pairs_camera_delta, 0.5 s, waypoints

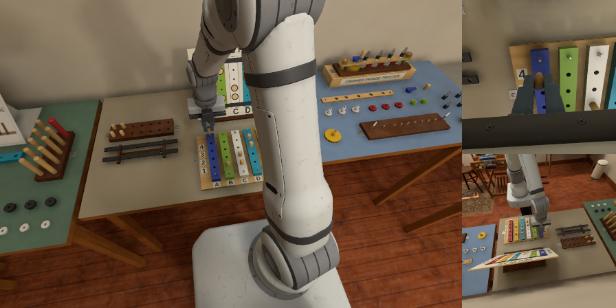R -77 -92 773, -1 55 84, 99 -13 10, 13. Base. Camera 675, 0 -55 -83

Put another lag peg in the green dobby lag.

position x=+51 y=+24 z=+16 rotation rx=-0.1 ry=+0.3 rz=-0.2 grip=-13 | base forward=+0 left=+0 turn_left=+0.0
